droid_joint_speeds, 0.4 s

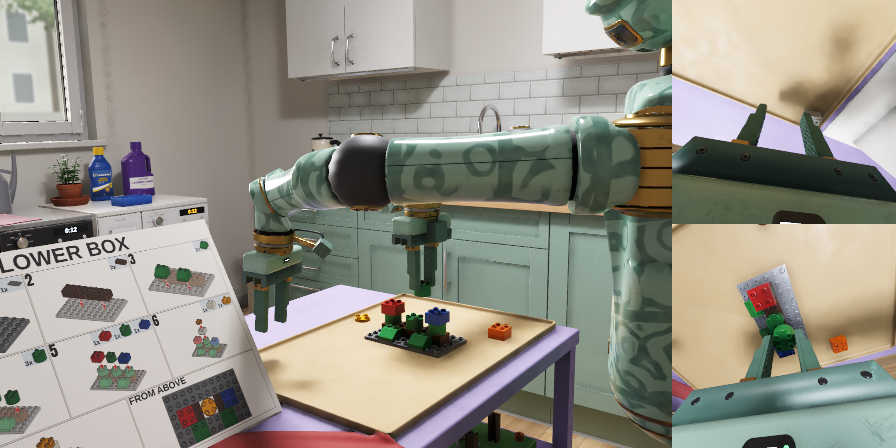R joints 99 15 -93 93 -124 104 60, 482 -19 116, 0 1 -100, -26 -97 -1, 30. L joints 100 22 -104 57 120 -89 67, 653 203 80, 9 1 -100, -10 99 1, 47. Torso joints 272. Base. Camera -2 983 401, 55 -82 -16, -83 -55 -3

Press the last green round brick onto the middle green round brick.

[-0.10, -0.11, -0.08, -0.17, -0.02, -0.14, -0.22, 1.00, -0.15, 0.02, 0.09, -0.45, -0.09, 0.09, -0.33, 0.57, 0.000, 0.000, 0.000, 0.000]
